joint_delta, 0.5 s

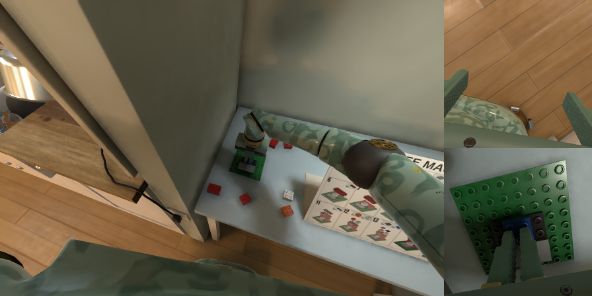R joints 73 5 -94 56 -132 85 41, 525 -32 775, 0 0 -100, -18 -98 0, 7. L joints -38 2 -1 74 -10 -52 -21, -59 315 513, -20 30 -93, 84 55 0, 110. Torso joints 334. Base. Camera 138 12 1361, 58 10 -81, 16 -99 0

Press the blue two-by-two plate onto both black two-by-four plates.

R530533492569509529483502 L499500500502500500500500 B500500500
